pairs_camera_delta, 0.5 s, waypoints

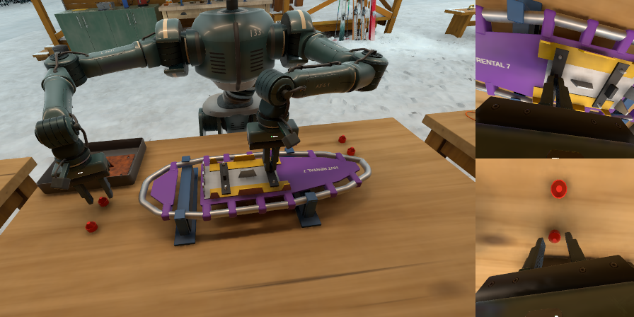R -380 103 633, 5 77 63, -92 28 -26, 40. L 84 18 594, 5 77 64, -99 10 -5, 7. Base. Camera 501, -4 -77 -64

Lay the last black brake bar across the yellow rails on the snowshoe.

R: position x=+1 y=+10 z=+8 rotation rx=+0.4 ry=-0.1 rz=+0.1 | L: position x=+0 y=+6 z=+5 grip=-7
